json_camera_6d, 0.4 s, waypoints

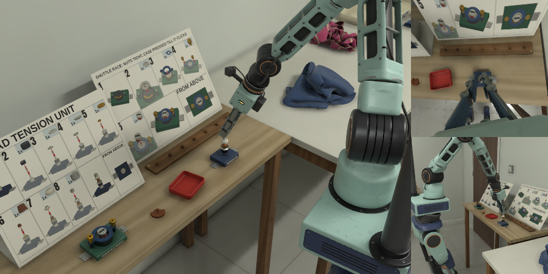R 61 -23 1578, -37 63 68, 44 -53 72, 15. Base. Camera 1035, 0 -80 -60
{"arm": {"position": [0.061, -0.023, 1.578], "rotation": [-0.816, -0.572, 0.084, 0.445, -0.528, 0.724], "gripper": 0.015}, "base": [0.000, 0.000, 0.000]}

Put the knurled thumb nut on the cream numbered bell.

{"arm": {"position": [0.061, -0.017, 1.583], "rotation": [-0.816, -0.572, 0.084, 0.444, -0.528, 0.724], "gripper": 0.000}, "base": [0.000, 0.000, 0.000]}
